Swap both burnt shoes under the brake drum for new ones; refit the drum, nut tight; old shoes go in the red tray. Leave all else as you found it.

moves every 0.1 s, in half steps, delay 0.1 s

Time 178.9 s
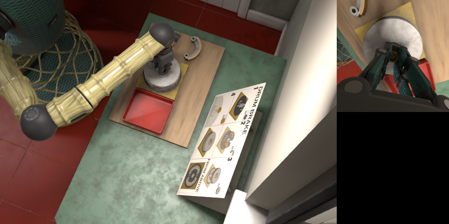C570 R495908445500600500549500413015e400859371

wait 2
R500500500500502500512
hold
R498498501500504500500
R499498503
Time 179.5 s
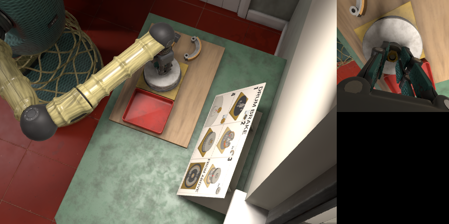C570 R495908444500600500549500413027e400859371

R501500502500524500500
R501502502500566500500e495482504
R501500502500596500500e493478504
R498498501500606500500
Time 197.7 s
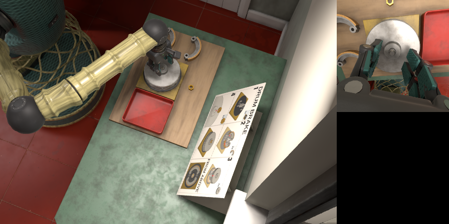C570 R495904445505600499432503426052e394845374

hold
hold
R501500502
hold
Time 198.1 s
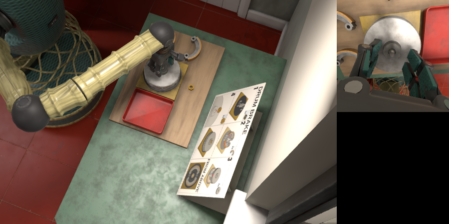C570 R495906444500600500432500426055e396846375

hold
R503516501
R501530502
R501534502
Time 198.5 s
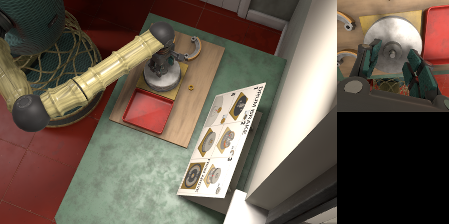C570 R495908445500600500432500426055e397846375

R500526500
R500514500
hold
hold
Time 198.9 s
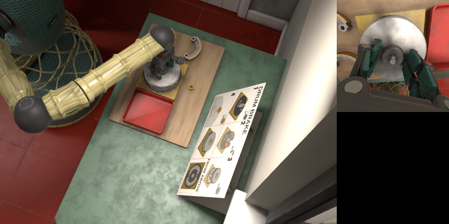C570 R495913445500600500432500426055e397848374

R501500502500500500460
R501500502500500500460
R500500500500500500460e501508497
R498500501500500500462
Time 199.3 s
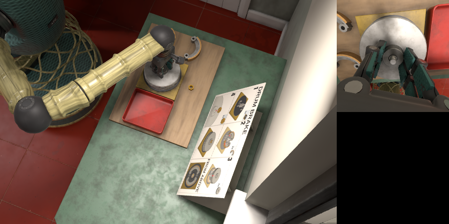C570 R495913445500600500432500426037e398848374

hold
hold
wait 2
R500482500
R500464500
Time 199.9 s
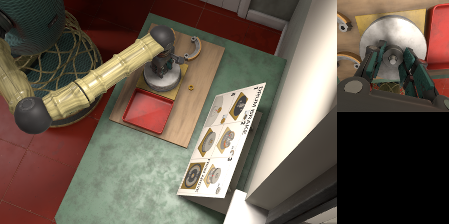C570 R495913445500600500432500426037e398849374

R498446501
R499438503e494478506
R500426500e492476509
R497424491500498500500e487474506
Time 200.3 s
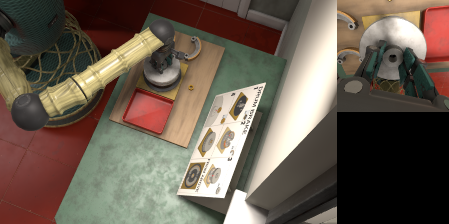C570 R495901445500600500432500426037e396845375

R483444457500494500500e465486484
R468472420500494500500e444504460
R461504397500494500500e433522447
R460520395500494500500e431528446
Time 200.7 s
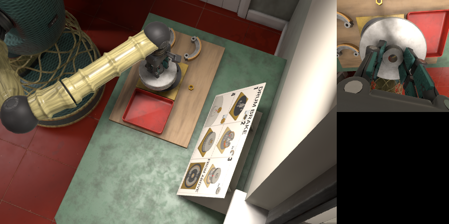C570 R490892433500600500435500424037e389842372

R459528400500492500500e432532449
R461528397498492501500e431532454
R461530397498494501500e433534458
R461528399500494500500e434534461
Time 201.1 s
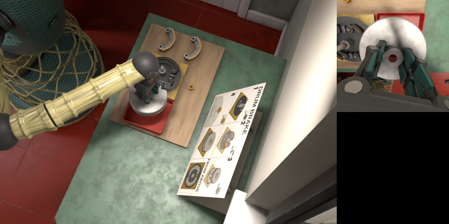C570 R482899410500600500440500420037e374850361

R459528400500492500500e433534464
R459528398498492501500e434532468
R459528398498494501500e438530473
R461528399500496500500e439530476
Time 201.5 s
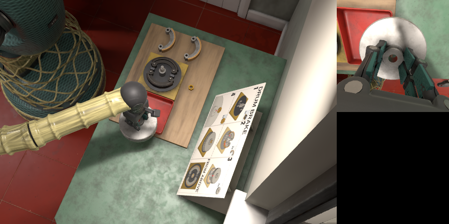C570 R473906388500600500444500417037e359857353

R464532407500496500500e446534478
R466538421498496501500
R480548454
R493554486500498500500
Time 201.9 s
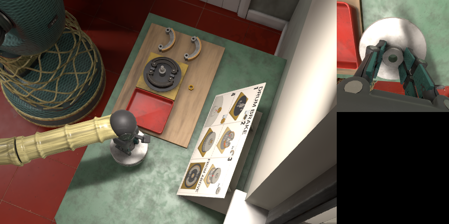C570 R465914369500600500447500415037e347864348

R501550502
R501538504
R501522502e503514497
R501516502500500500517
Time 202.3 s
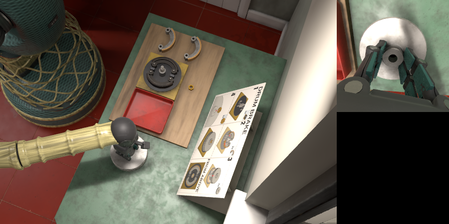C570 R465925368500600500447500415037e346868347

R501510502
hold
hold
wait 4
R501498502
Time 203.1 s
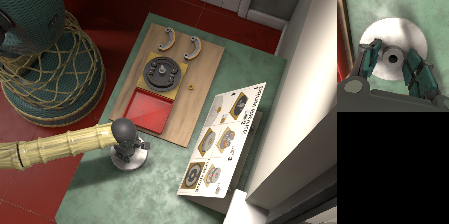C570 R465927368500600500447500415054e346870347

hold
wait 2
R501478502
R503460508499500496496
R513452538495496487500
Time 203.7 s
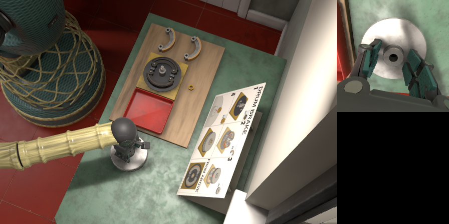C570 R465925368500600500447500415054e346869347

R524458570492494475495e494490502
R532464593492492471500e503492503
R535470602493492473495e515488506
R538472605493492473500e527482510
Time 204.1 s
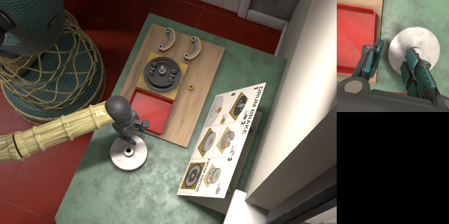C570 R470916381515599496451504413046e346866348

R539474607492490475495e534480512
R535474608495490485500e551472519
R535474608498490494496e566466526
R537474608497490499500e574464532
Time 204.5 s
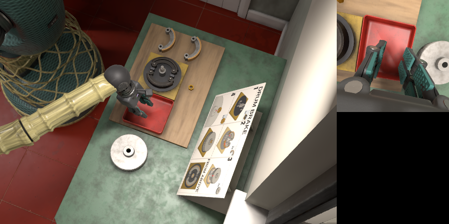C570 R479909406532594492458506409034e354860350

R536478604497492499500e576466535
R533486590498494501500e571474535
R530500574500494506500e569482534
R525520548508496531500e580496536
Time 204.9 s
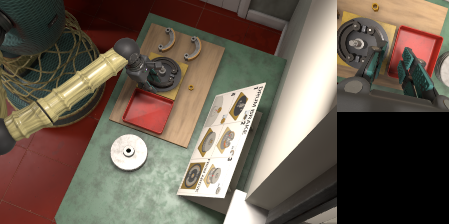C570 R486906427532594491464504407033e370853358

R520534523514500552497e590508539
R515534507512500547500e572516530
R507524502507500525500
R500510500503500509500
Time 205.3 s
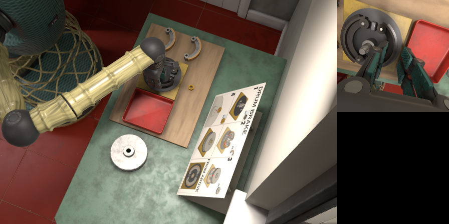C570 R490912432503600499464500407030e387854365

hold
hold
hold
R500512500
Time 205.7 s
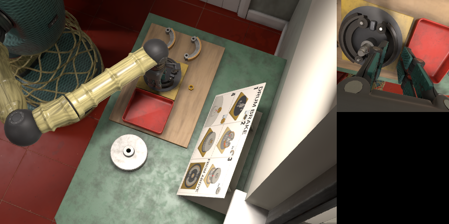C570 R490913432500600500464500407030e389855366

R502526499498498501500
R502530499
R501522502
hold
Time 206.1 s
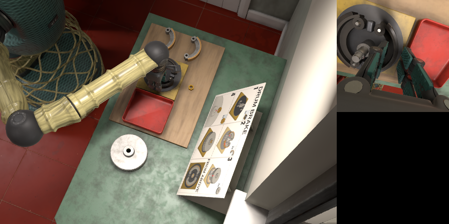C570 R490918432500600499465499406030e390856366

R500504500
R500500500502500499470
hold
R500500500500500500500
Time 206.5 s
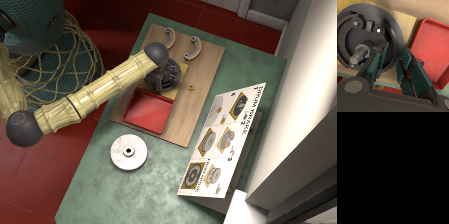C570 R490919432500600500465500406020e390857366

hold
hold
hold
R500486500e500500500
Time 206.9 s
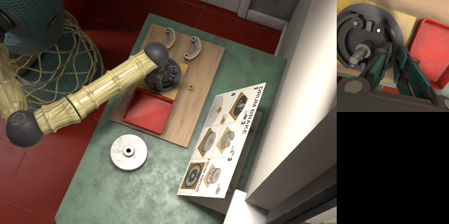C570 R490919432500600500465500406015e390857366

R500470500e499492503
R500460500500502500500e498484505
R499458503500506500500e496480506
R497466499500520500500e493480504
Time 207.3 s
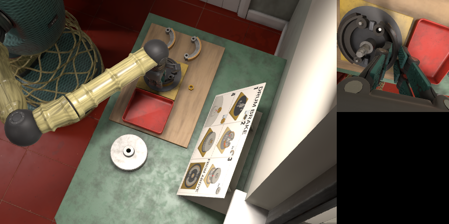C570 R490912432500600500464500407015e389855366

R494476494500538500500e490482501
R486486484500554500500e480482496
R479494476500562500500e470482491
R472498467500566500500e461486486
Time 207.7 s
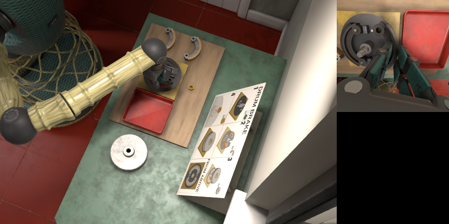C570 R488908430500600500436500423015e387851366

R467500460501566502500e456488483
R464502457501566502500e452488483
R462506456500566500500e447490480
R465506459500566500500e450490483
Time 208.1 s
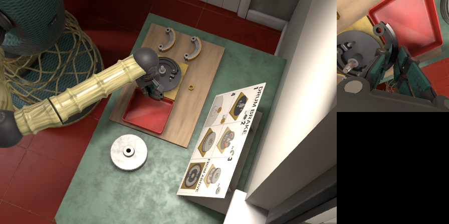C570 R481909421500600500407500463015e377848363

R468508462500566500500e455492486
R473510469501566502500e463494490
R476512474500564500500e470494493
R483516482498554501500e480492496
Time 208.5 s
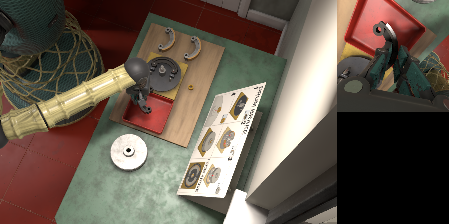C570 R474911413500600501401500512015e367847360

R492514490500540500500e491496499
R499508496500522500500e497500499
hold
hold
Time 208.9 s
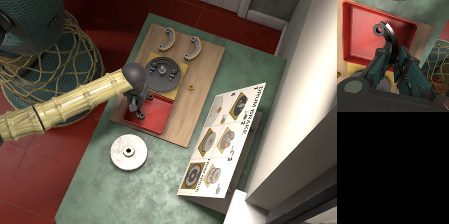C570 R473914411500600500407500537015e364846359

hold
R500512500500498500500
R502528499500496500500
R502540499
R500542500
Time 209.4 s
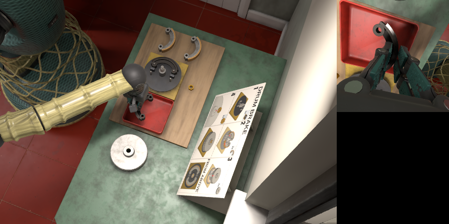C570 R473915411500600500407500536015e365847359

R498536501e506520494
R501528502
R500520500
R500516500500500500516
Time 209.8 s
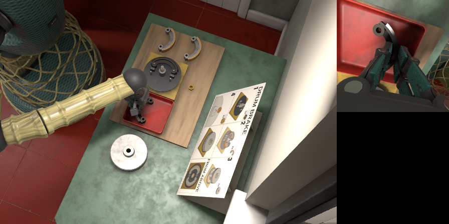C570 R473925411500600500406500535015e366850357

hold
hold
R501500502
hold
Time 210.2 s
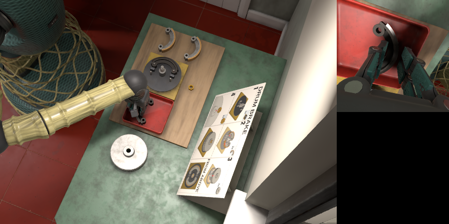C570 R473927411500600500406500535031e366851357

hold
hold
R500480500500502500500
R501456502499508496500
R502434506500526487500e471474502
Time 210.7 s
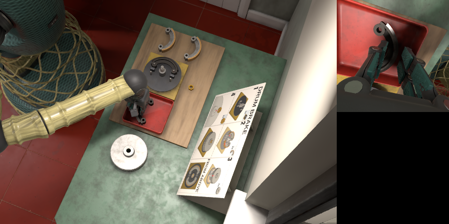C570 R473924411500600500407500536031e366850357

R506426513502546476500e463470502
R519436531506562468500e472464510
R531450559510572467500e491460518
R542466579513574470500e518458528
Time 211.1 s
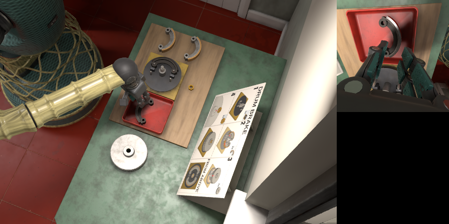C570 R476910416519598499429515568031e360843359

R545476588519572475500e538456538
R547482594524574483500e554454545
R547484594526576491500e565452554
R548486596524568496500e571456560
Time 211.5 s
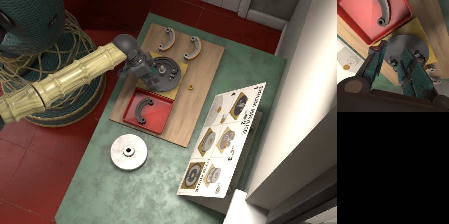C570 R486905435533594497479510597031e367833367

R544488593520556497500e570462563
R538490580518546498500e560468558
R533492565515538499500e548476549
R524504545511530509500
